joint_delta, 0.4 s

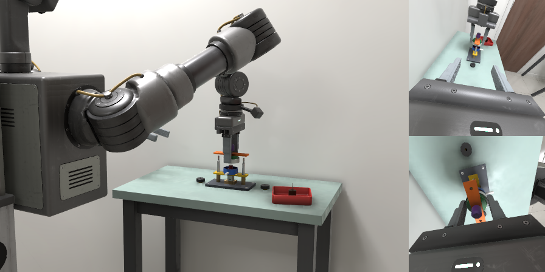R joints 122 27 -124 92 -71 27 55, 567 -263 85, 0 0 -100, -99 -11 0, 48. L joints 105 29 -124 107 15 9 -88, 541 -36 132, 11 -96 -26, -99 -11 0, 70. Torso joints 562. Base. Camera -719 -887 379, 86 48 -16, 48 -87 1

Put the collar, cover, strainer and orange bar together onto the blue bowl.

R491504502510505488508495 B500500500
